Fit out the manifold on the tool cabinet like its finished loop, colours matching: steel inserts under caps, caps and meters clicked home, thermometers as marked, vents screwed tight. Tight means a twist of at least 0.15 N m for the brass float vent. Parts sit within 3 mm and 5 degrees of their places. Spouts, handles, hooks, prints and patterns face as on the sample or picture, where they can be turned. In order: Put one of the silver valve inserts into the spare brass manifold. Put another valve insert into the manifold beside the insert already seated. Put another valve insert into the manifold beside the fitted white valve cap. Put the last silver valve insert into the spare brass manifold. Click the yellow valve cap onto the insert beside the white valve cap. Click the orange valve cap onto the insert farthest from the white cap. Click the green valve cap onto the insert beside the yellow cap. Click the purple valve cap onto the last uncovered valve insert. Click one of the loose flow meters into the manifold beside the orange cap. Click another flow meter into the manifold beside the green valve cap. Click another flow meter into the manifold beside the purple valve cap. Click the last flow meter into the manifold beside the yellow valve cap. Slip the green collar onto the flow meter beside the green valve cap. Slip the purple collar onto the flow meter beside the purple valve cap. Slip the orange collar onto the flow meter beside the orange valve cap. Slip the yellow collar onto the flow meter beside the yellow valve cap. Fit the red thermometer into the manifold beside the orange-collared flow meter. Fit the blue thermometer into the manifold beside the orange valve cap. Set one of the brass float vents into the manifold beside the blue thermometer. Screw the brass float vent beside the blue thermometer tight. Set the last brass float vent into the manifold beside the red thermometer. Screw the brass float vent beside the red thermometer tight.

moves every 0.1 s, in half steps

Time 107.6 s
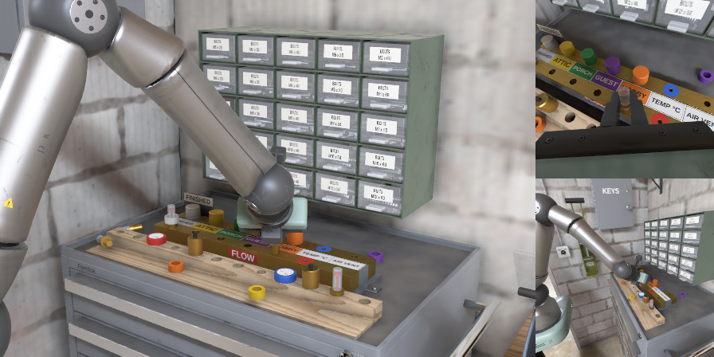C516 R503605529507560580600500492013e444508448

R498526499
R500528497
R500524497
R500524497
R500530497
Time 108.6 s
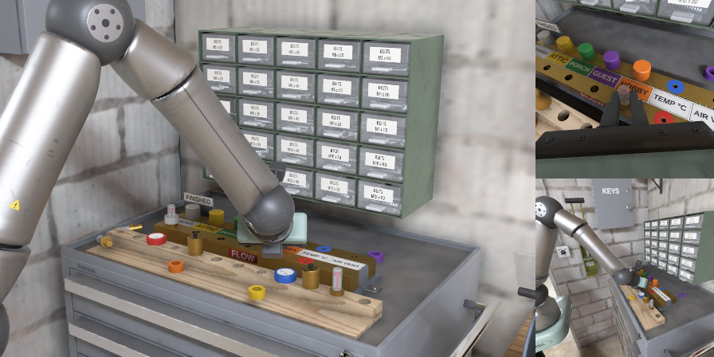C516 R503611530507556582600500492014e448510451

hold
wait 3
R499528494
R499516494
R499508494
R499502494
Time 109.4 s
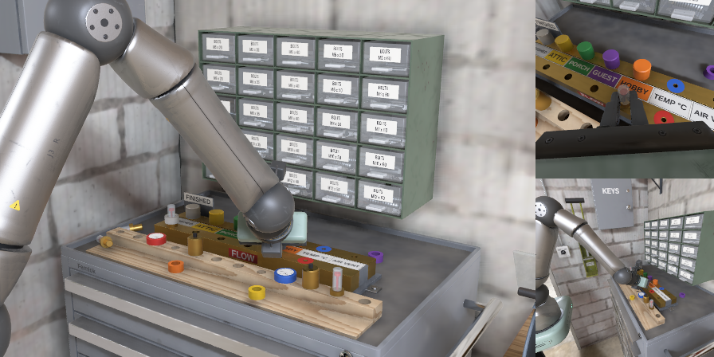C516 R503611530507558581600500492013e447510451

R499498494
hold
R499496494
hold
hold
R501496496500500500510
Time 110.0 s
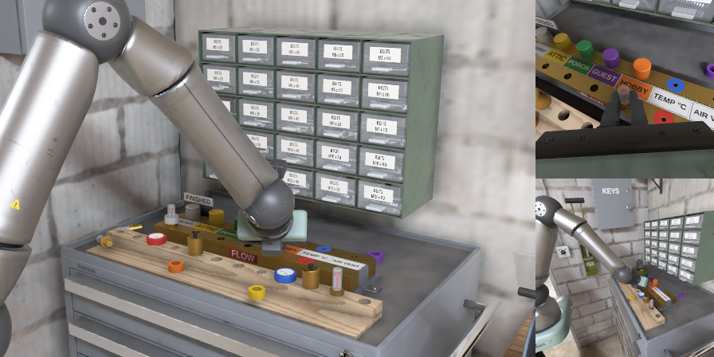C516 R503611530507560580600500492013e446509451

hold
hold
R497502500497500500500
R498496496
R497488485
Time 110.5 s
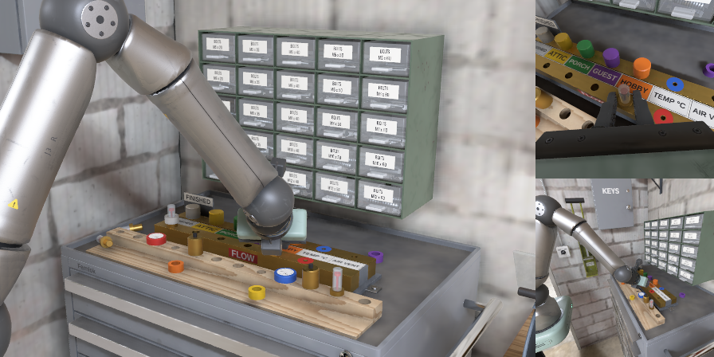C516 R503610529507561579600500492023e446509450

R487480479497498497500
R468472479491496495500
R448470491482494493500
R431476508476490491500
R421486523472486490500
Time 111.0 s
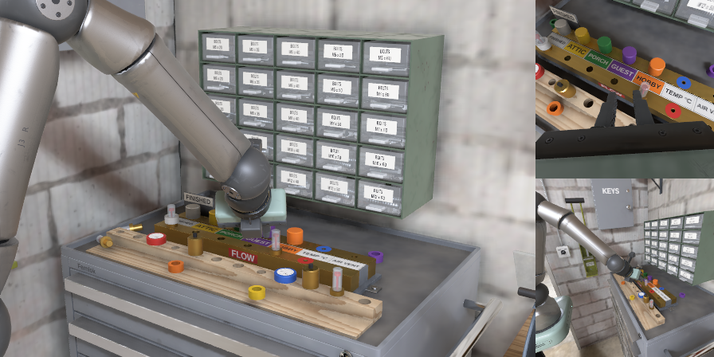C516 R492603526506569572600494497023e434503443

R415492531469486490500
R412494534469484490500
R412498534471484491500
R415502533471484491500
R413506532470482493500
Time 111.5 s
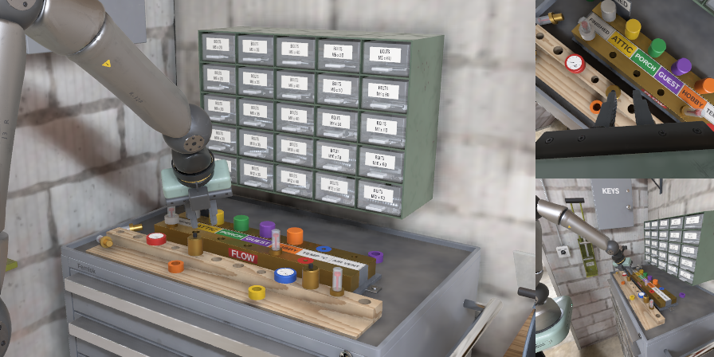C516 R469602535504586551598487515023e423501444

R412510534468482494500
R413514532470482496500
R413520532470482496500
R413522532470482496500
R414526535471480497500
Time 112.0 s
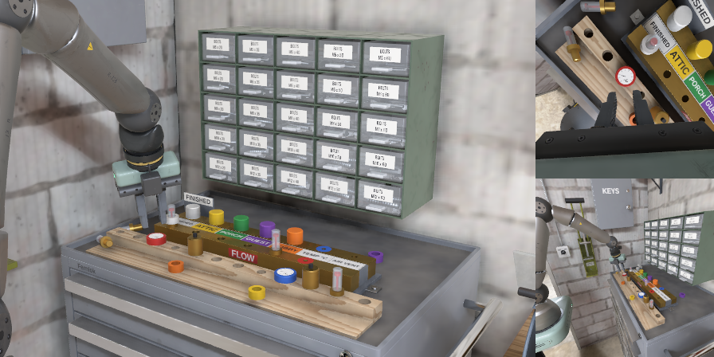C516 R445606544502597524593489535023e417504456

R415528533472480500500e472530568
R420530530473482501500
R431530526477484502500
R452526517483490502500
R471520510492494501500
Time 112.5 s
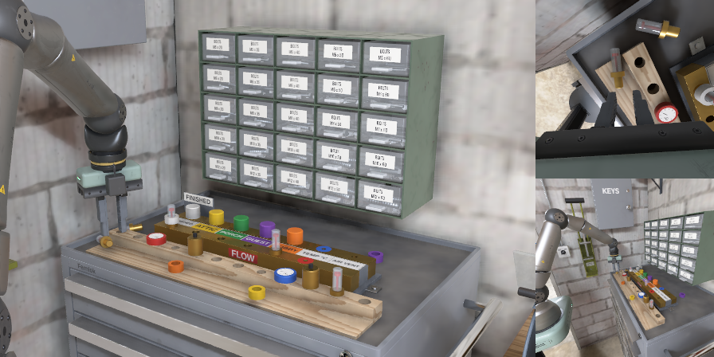C516 R425614551500600502586499550023e411512472

R485512506497496500500
hold
hold
hold
hold
hold
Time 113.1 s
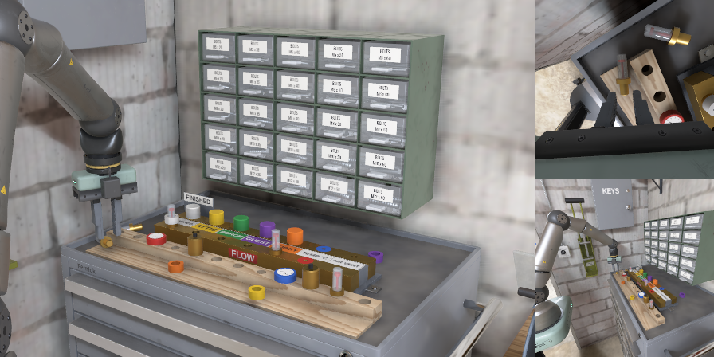C516 R423615552500600500586500552023e410513473

R500508500
R500516497
R501520498
R500518500
R500514500
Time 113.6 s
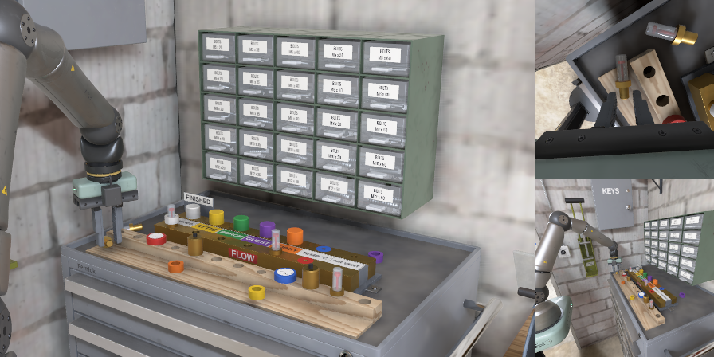C516 R423619552500600500586500552023e410514475

R500510500
R500506500
hold
hold
R500500500499500502497
hold
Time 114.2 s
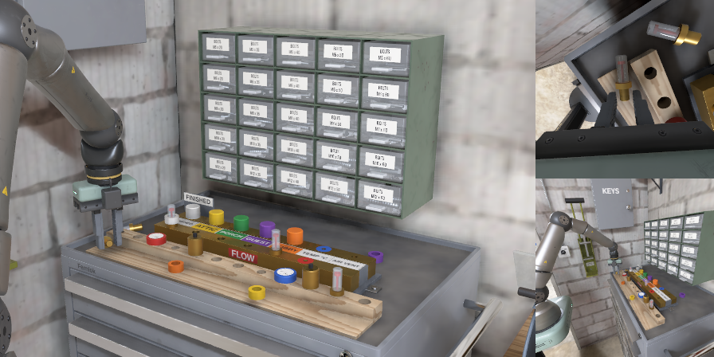C516 R423620552499600500586501552020e410515475

R500500500500500500497
hold
R498500499500500500497
R500500500
R500500500500500500497
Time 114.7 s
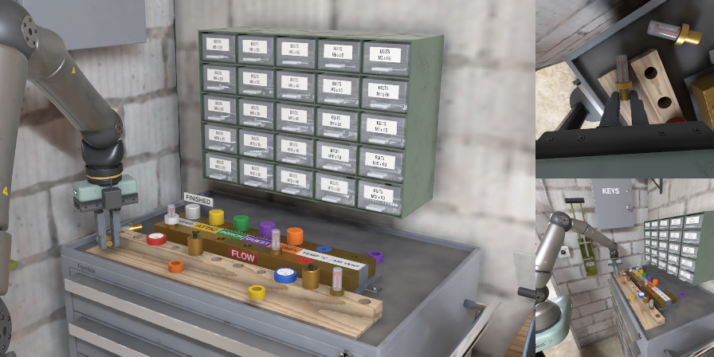C516 R423620552499600500586501552014e410515475

hold
R500500500500500500497
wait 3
R500488500
R504474498
R516468487500496500500
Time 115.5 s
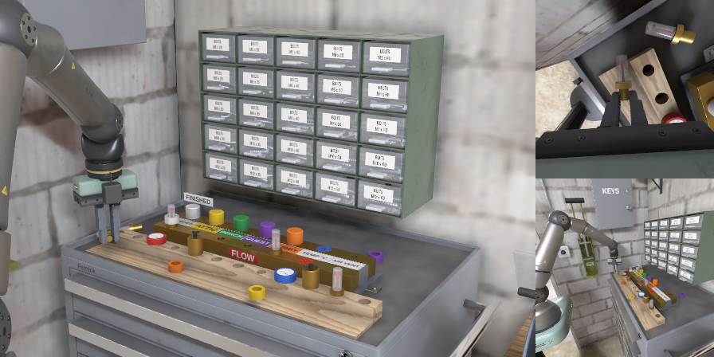C516 R424618552499600500586501552013e411514474

R532470477500492500500
R552480463502488501500
R568492450502484501500
R576498443502482501500
R579500443503482503500
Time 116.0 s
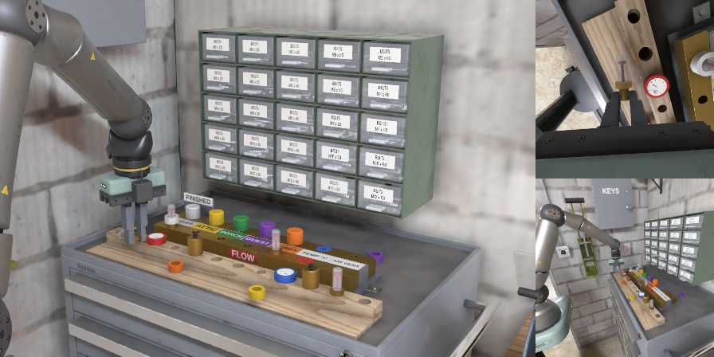C516 R440614539498600501577501563013e417509465

R580500442502482504500
R581500440500482503500
R580498442502482501500
R580498442502482501500e520492475
R579498443502482501500
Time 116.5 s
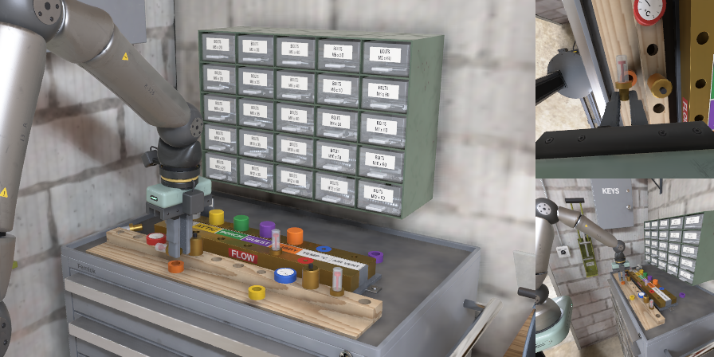C516 R463613523495600503565501576013e425506457

R573502446502484501500
R561510455502486501500
R547518466502490501500
R527522481501494498500
R512520492
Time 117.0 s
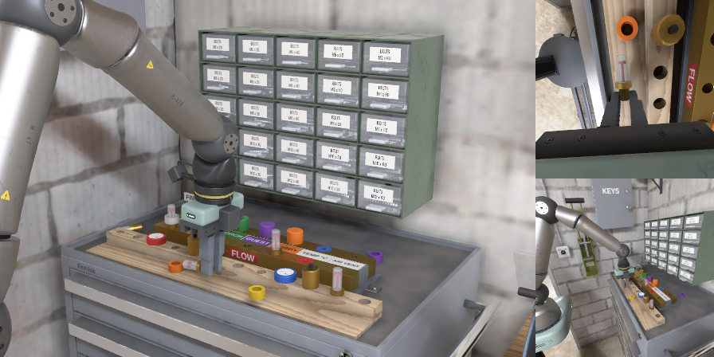C516 R475617513494600504557500582013e431506455

R501512498500500500500
hold
hold
hold
R500504500
R500510500
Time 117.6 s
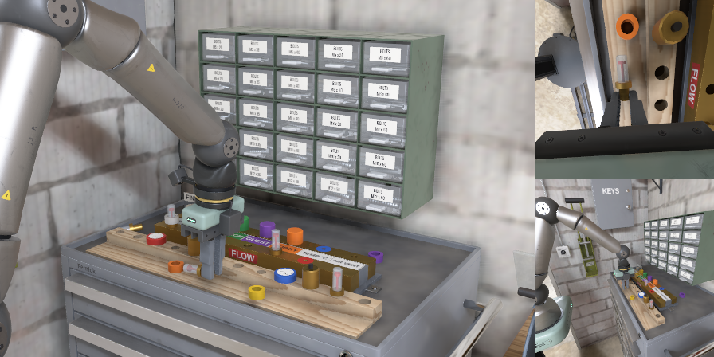C516 R475619513494600504557500582013e432506456

R500512500
R502510501
R502506501
R500502500
hold
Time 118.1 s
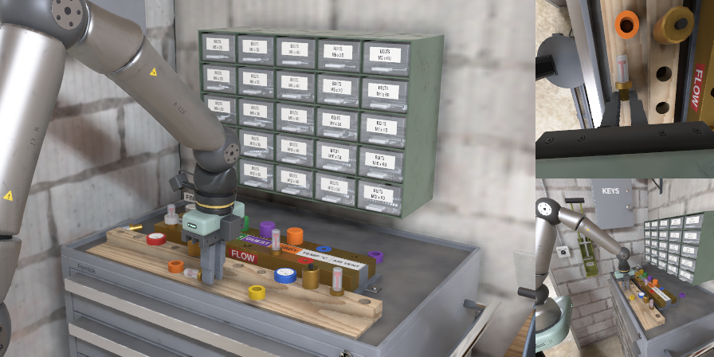C516 R475621513494600504557500582013e432507457

hold
R500502500500500500509
hold
hold
hold
R500496500
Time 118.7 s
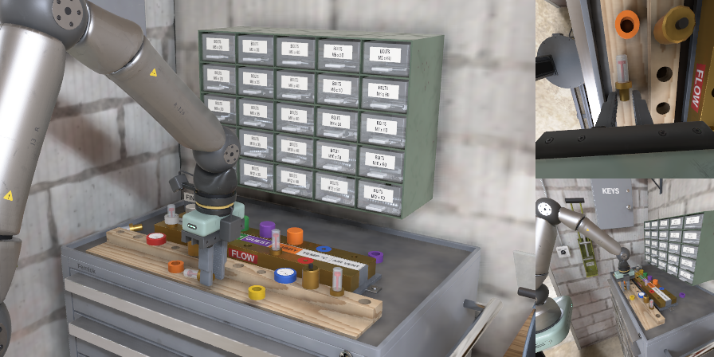C516 R475621513494600504557500582022e432507457

R500486500498500499500
R499474502498500496500
R493472505493500489500
R489476507488500483500
R484486513482500477500
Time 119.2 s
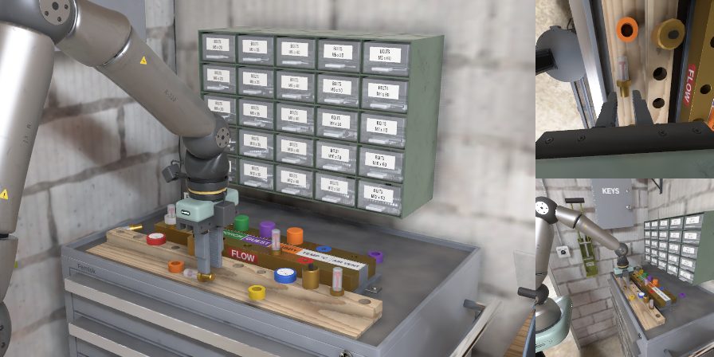C516 R474615514502600499558500582022e428506455

R481492513479500472500
R480496515479500469500
R479498516479498469507
R479500516477500468500
R477500515477500468500
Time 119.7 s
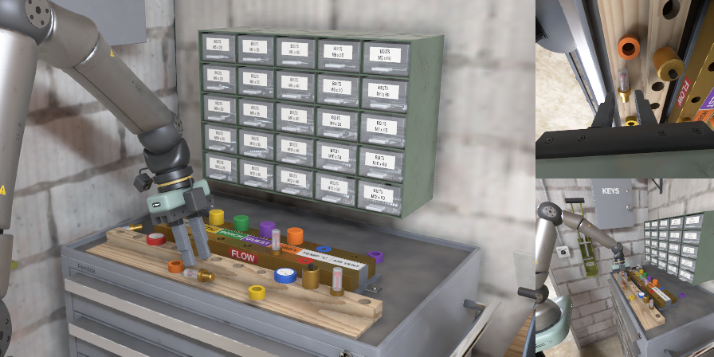C516 R469614518529593479557501582029e419508464

R479498513479500469500e454522545
R480498515479500469500
R483500514482500472500
R488504508485500477500
R495506503489500485500
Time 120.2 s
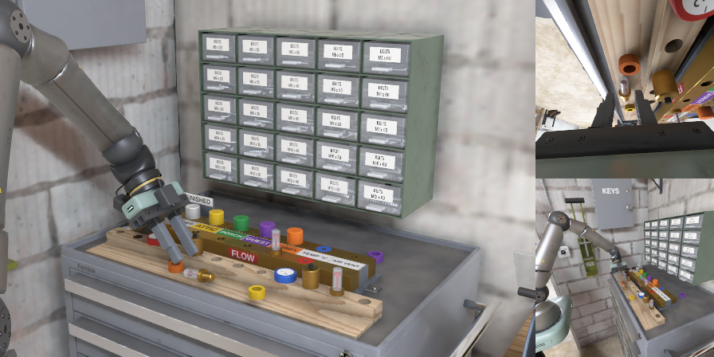C516 R464614522552577463557500582029e408515475

R499508502492500491500
hold
hold
hold
R508510494498500499500
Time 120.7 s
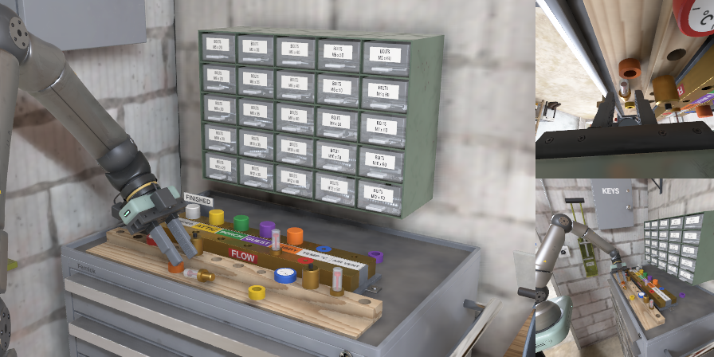C516 R464615522555573461557500582029e407517478

R516518487498502496500
R518522484
R517524486
R516520490
R511512493
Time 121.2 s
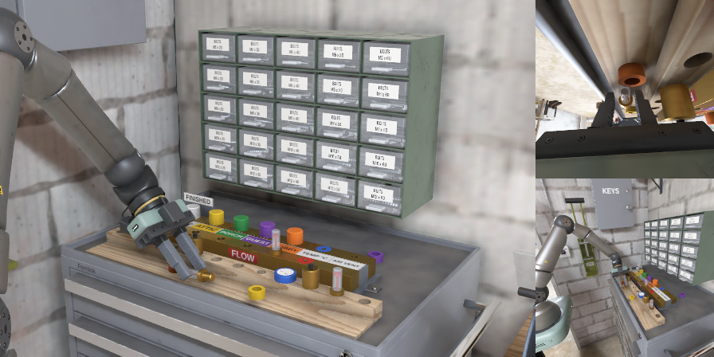C516 R468621518556572459558500581029e408518480

hold
hold
R500500500500500500493
hold
R500500500500500500493
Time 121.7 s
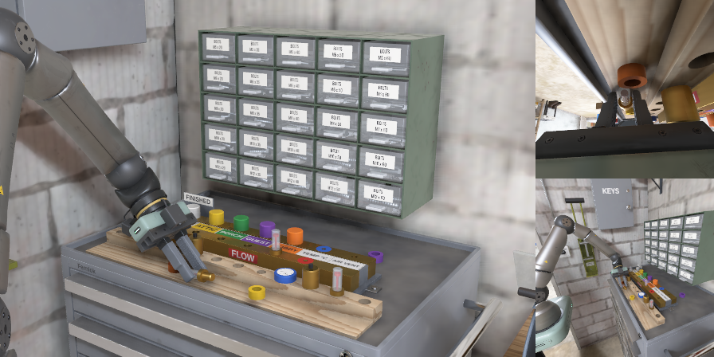C516 R469621518556572460558500581022e408518480

hold
R500500500500500500494
hold
hold
hold
R500488503502500501495
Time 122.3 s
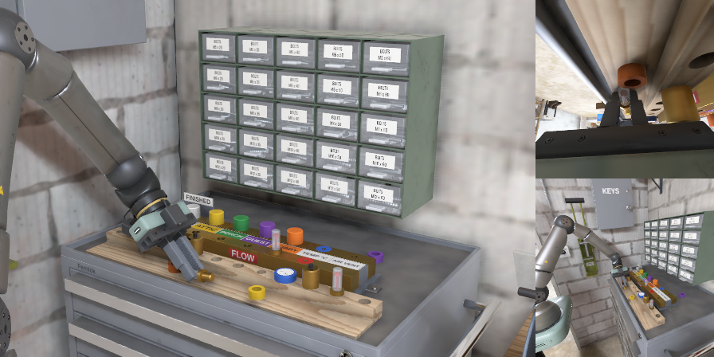C516 R469621518556572460558500581013e408518480

R502476504506502502500
R502472507513504503500
R504472511520504507500
R504472517526504509500
R506474518531506510500
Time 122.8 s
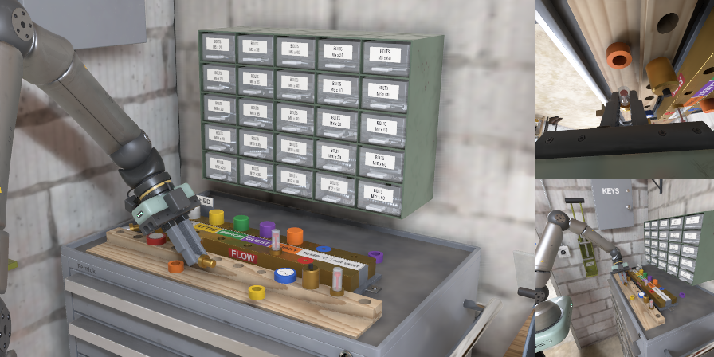C516 R470614521552580469561491579013e410513472

R506476521534508513500
R506476521535510514500
R506476521535510514500
R506478521534510515500
R506480521534510515500
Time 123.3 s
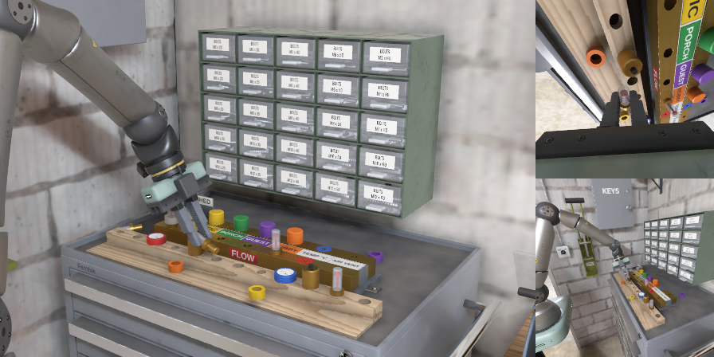C516 R471608526539592493570475567013e415506461

R508482522534510515500
R506484521533508517500
R506486521532508518500
R506486521532510518500
R506488521532510518500
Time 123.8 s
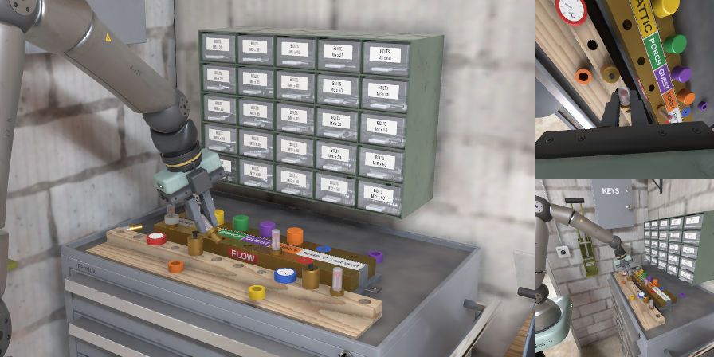C516 R473604532526595517579469553013e420503452

R506492521530510520500
R506492521530510523500
R506494521531510523500
R506494521531510523500
R506498521530508523500
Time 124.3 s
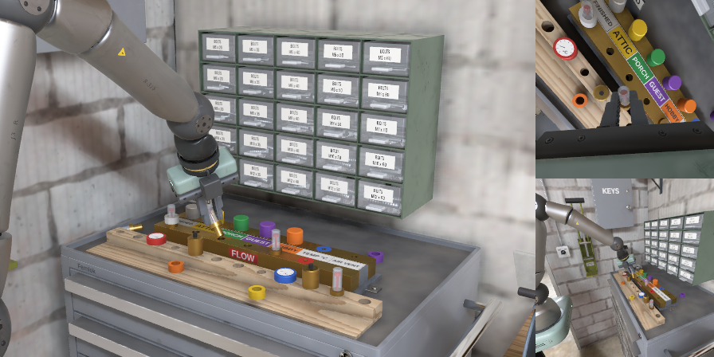C516 R475602538508589545590474535013e426502448

R506500521529508524500
R506500521529508524500
R505502522528508526500
R505504519526508525500
R505506519526506525500e534512510
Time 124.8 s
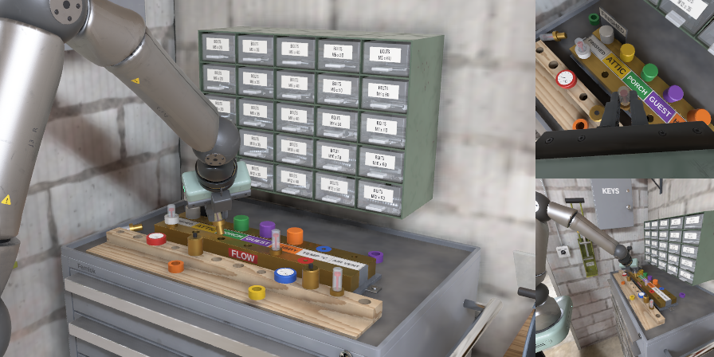C516 R476602543495576565596486523013e436504447

R506506518523506522500e532514511
R504506517519504518500
R505508509514502514500
R503508505509502508500
R500506503
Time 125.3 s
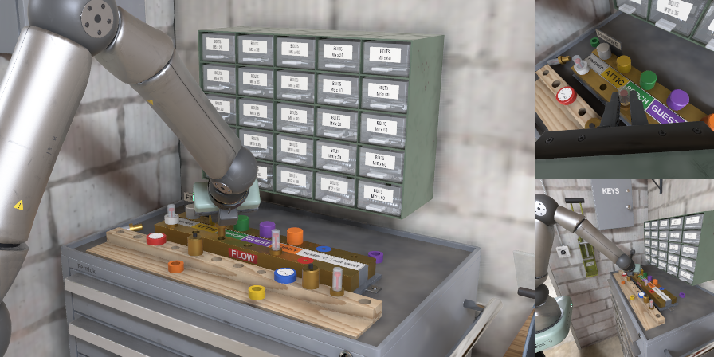C516 R478604547486561578598500518013e443508449

R499502502502500501500
R500500500
hold
hold
R498506499
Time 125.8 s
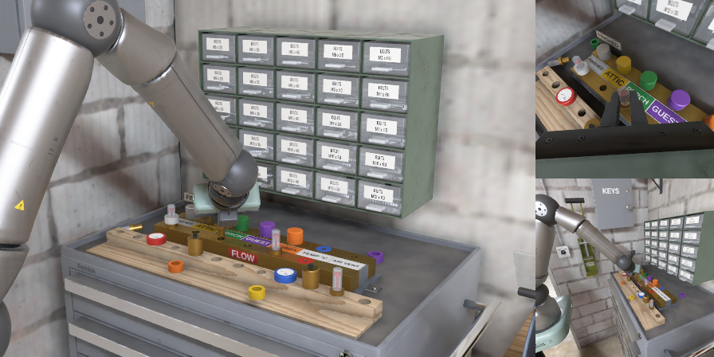C516 R478605547486560579598500518013e444508450

R498512499
R498516499
R500518500
R500526500
R500536500
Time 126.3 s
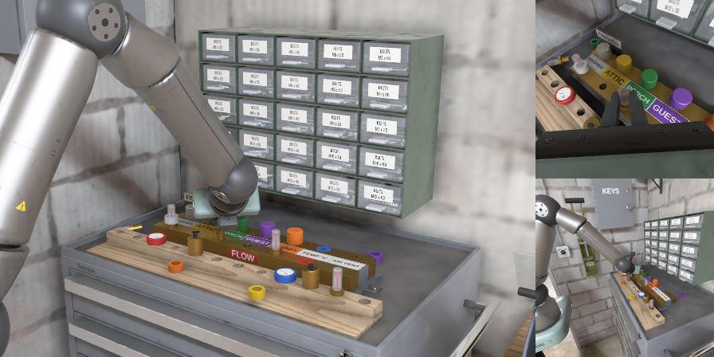C516 R478606547486558580598500518013e445509450

R500546500
R500556500
R500562497
R500534497493500499504
R500538497
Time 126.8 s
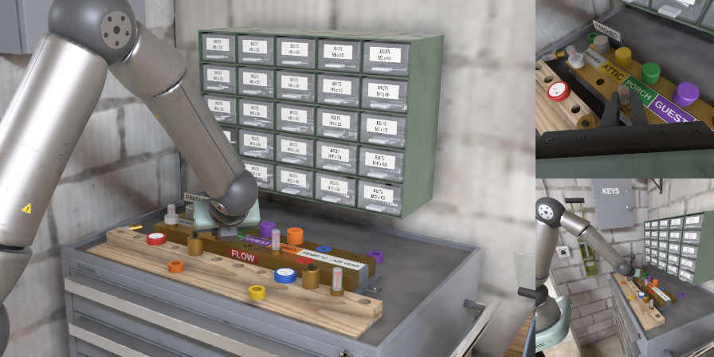C516 R478611548486558580598500518013e448511453

R500540497
R500542497
hold
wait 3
R500528497
R500516497
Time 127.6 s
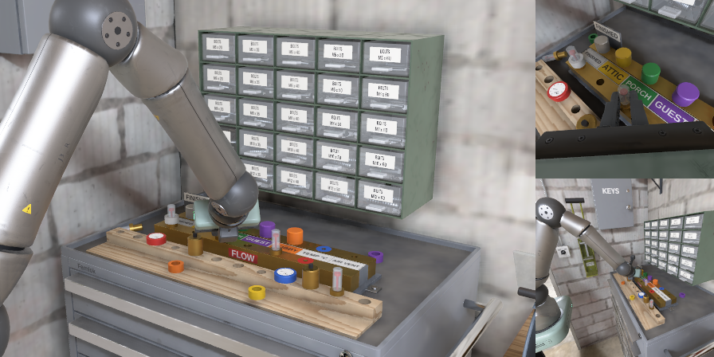C516 R478611548485558580598500518013e448511452

R500508497
R500500497
R500498497496500499500
R500496497
hold
hold
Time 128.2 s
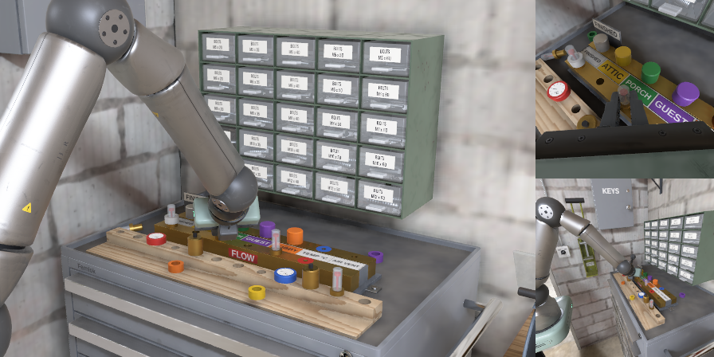C516 R478611548486560579598500518013e447510452

R500496497498500499510
hold
hold
hold
R501496493
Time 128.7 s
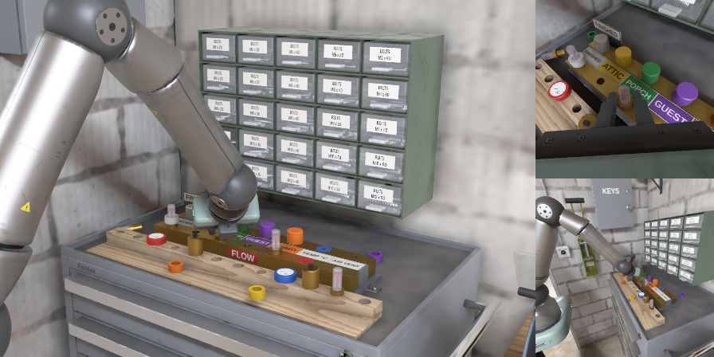C516 R477610547486561578598500518023e446510452

R501488483
R499480470500498497500
R488472459496494492500
R475474455492490485500
R461484462490486481500
